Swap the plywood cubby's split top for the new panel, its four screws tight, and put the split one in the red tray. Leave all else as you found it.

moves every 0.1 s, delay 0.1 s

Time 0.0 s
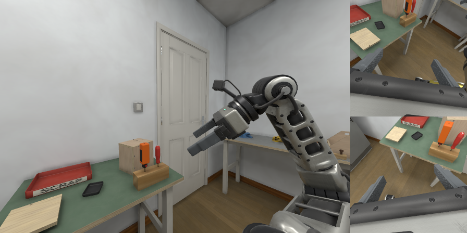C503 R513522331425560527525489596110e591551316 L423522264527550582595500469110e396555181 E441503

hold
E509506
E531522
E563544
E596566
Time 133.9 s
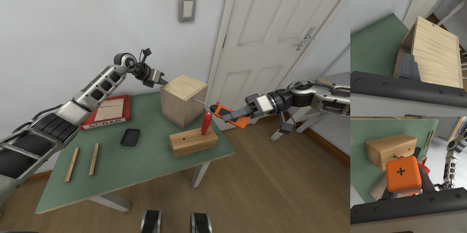C546 R544579323415553502454428448042e624528261 L492577380561565545572478435000e420564298 E503546

R490495508 L517500488
R490495509 L518500488
hold
hold
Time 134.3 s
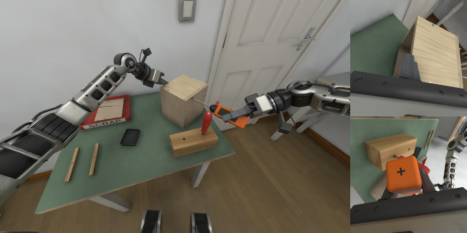C546 R544579323415553502454428448042e624528261 L492577380561565545572478434000e420564298 E503546

hold
hold
hold
hold
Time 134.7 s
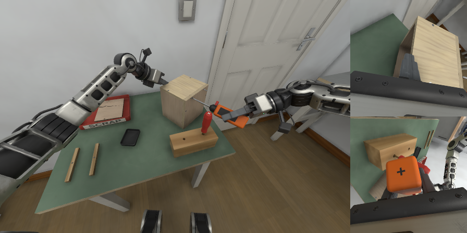C546 R544579323415553502453428448042e624528261 L492577380561565545572478434000e420564298 E503546

hold
hold
hold
L517501488
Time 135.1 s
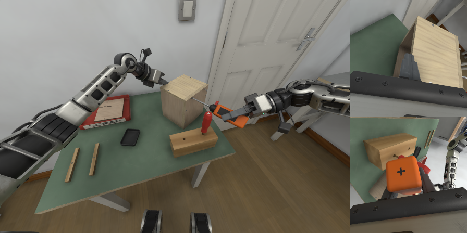C546 R544578323415553503453428448042e624528261 L492576380561565545572478434000e420564298 E503546

hold
hold
hold
hold
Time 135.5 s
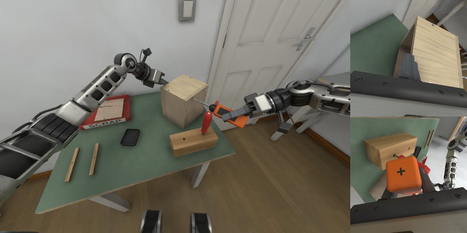C546 R544579323416553503453429448042e624528261 L492576380561564546572478434000e420564298 E503546

hold
hold
hold
R491495507
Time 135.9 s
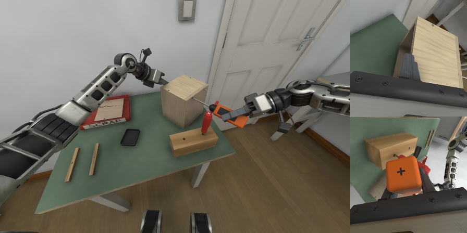C546 R544578323416554503453429448042e624528261 L492576380561564546572478434000e420564298 E503546

hold
hold
hold
hold
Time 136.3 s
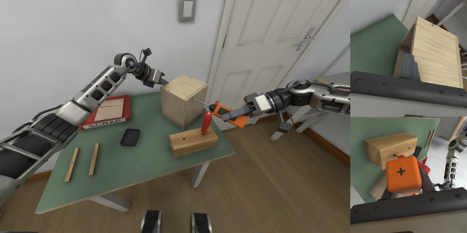C546 R544578323416554503453429448042e624528262 L492576380561564546572478434000e420564298 E503546

hold
hold
R493496504 L512501491497504498500
R495498502 L507501495497502498500
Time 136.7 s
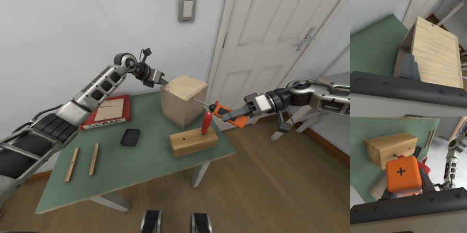C546 R544579323416554503453429448042e624528262 L492576380561564546572478434000e420564298 E503546

R497499501500501503500 L502501498498501498500
R499499500 L498501501
R502499498 L496500503499501499500
R505499496 L496500504
